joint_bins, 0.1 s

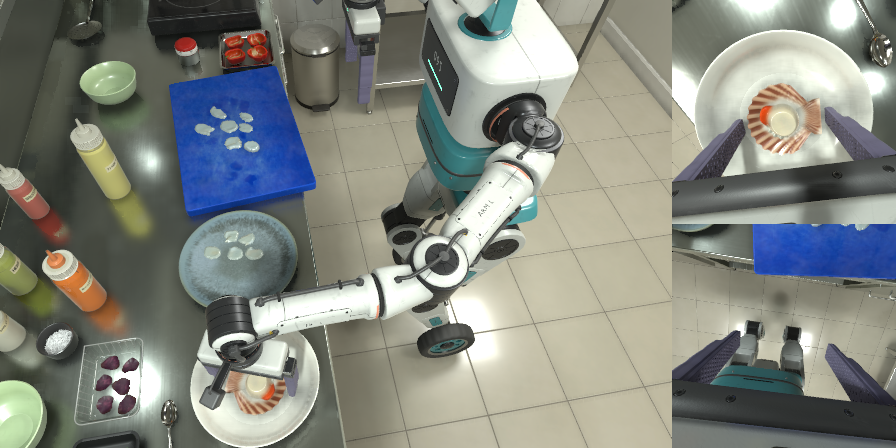R joints 126 23 -84 109 -52 97 -90, 301 -46 240, 0 0 -100, 0 -100 0, 128. L joints 87 45 -79 41 82 -94 65, 580 489 28, 0 0 -100, 94 -34 0, 119. Torso joints 352. Camera 486 762 885, -10 -56 -82, -99 17 0

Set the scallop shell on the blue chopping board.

128 128 128 128 128 128 128 255 128 128 128 128 128 128 128 229 128
